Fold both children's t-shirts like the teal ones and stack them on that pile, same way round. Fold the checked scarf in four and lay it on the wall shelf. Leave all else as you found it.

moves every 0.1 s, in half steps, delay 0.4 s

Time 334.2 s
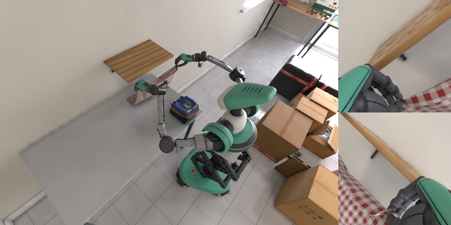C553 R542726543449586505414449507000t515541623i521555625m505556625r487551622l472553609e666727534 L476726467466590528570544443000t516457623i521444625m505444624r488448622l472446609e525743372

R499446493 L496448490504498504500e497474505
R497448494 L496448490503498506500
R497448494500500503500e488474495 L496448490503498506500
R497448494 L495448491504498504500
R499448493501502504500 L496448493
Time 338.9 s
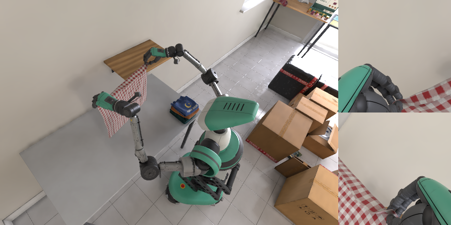C553 R479681476442581494419442490000t515541623i521555625m505556625r487551622l472553609e592709493 L430681386446581524574559468000t516457623i521444625m505444624r488448622l472446609e500723322

B502499513
B504501523
B506502532
B507503540
B508503547
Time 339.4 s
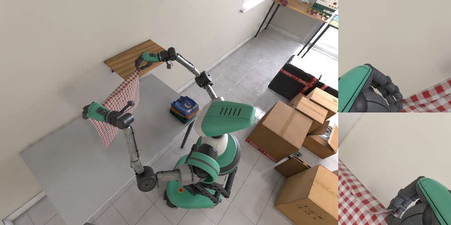C553 R473681469442581491420441487000t515541623i521555625m505556625r487551622l472553609e584709488 L428680376445581521575559471000t516457623i521444625m505444624r488448622l472446609e499723313

B509502554
B509502560
B510503566
B511504571
B512504575
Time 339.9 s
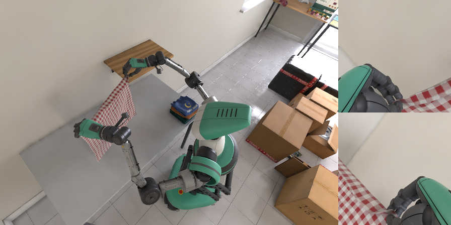C553 R454681444444581482423441474000t515541623i521555625m505556625r487551622l472553609e561709482 L425681346442581512579559483000t516457623i521444625m505444624r488448622l472446609e506723296

B513504578
B513503580
B513503581
B513504581
B513504581
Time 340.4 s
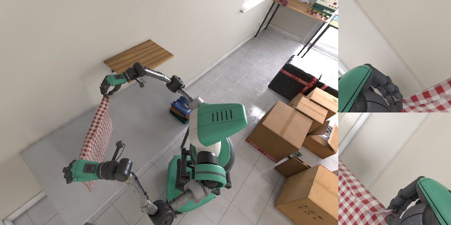C553 R435681404450581469432441456000t515541623i521555625m505556625r487551622l472553609e533709470 L430681301441581498581559503000t516457623i521444625m505444624r488448622l472446609e519723276

B513504579
B512504576
B512504573
B511503569
B510503563
